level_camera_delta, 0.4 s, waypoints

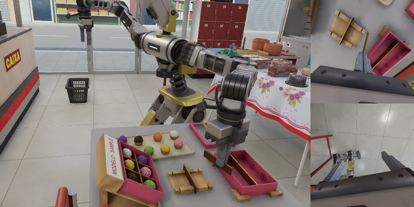R -385 213 1413, 0 100 0, -51 0 86, 110. L 200 378 545, 0 100 0, 83 0 55, 1. Camera 455, 2 38 93, 100 -6 0

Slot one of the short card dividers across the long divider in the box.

R500500500 L580501510500409500499
